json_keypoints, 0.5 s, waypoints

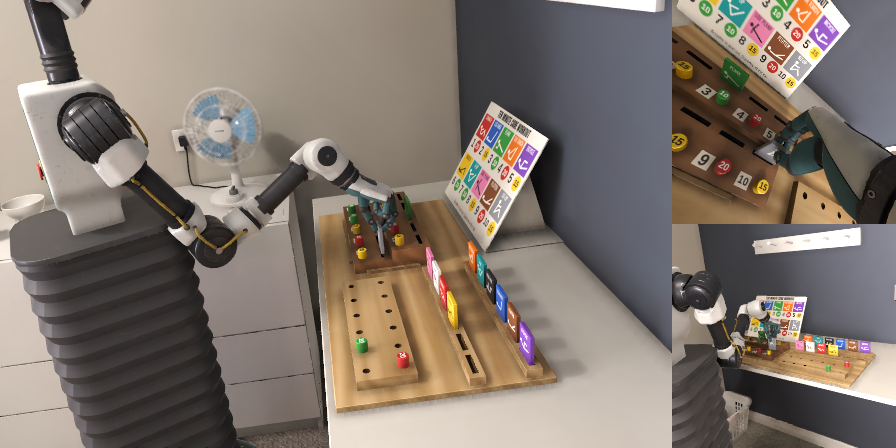R 551 -254 1009, 3 -2 -100, 92 -40 4, 4, tips 15 36 124, 24 55 126, 7 54 125, -10 42 56, -22 42 51. Base. Camera -86 -1363 1574, 39 83 -39, 87 -47 -12
{"arm": {"points": [547.6, -251.4, 1129.3, 540.4, -249.2, 1008.9, 562.0, -258.5, 1009.8], "thumb": [15.2, 35.9, 124.1], "index": [23.6, 54.8, 125.6], "middle": [6.7, 54.1, 125.4], "ring": [-10.2, 42.1, 55.9], "little": [-21.9, 42.1, 50.8]}, "base": [0.0, 0.0, 0.000]}

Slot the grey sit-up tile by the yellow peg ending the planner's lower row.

{"arm": {"points": [547.5, -251.2, 1116.6, 541.9, -249.7, 996.3, 560.4, -257.4, 997.0], "thumb": [15.9, 47.1, 120.5], "index": [22.5, 49.9, 123.6], "middle": [6.1, 48.4, 122.6], "ring": [-10.5, 42.3, 55.9], "little": [-21.4, 41.6, 50.9]}}
